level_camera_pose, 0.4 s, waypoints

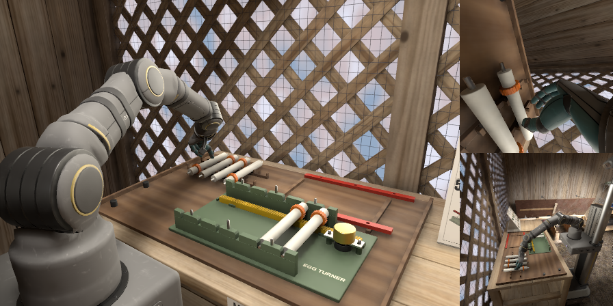R -91 378 1053, 34 82 45, -80 0 60, 31, tips 13 17 104, 18 61 105, 4 61 105. Base. Camera 1300, -1 34 94, 100 4 0
R477595513534582545420500560031t500500500i500500500m500500500 B500500500

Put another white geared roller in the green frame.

R478598513518587545421485560031
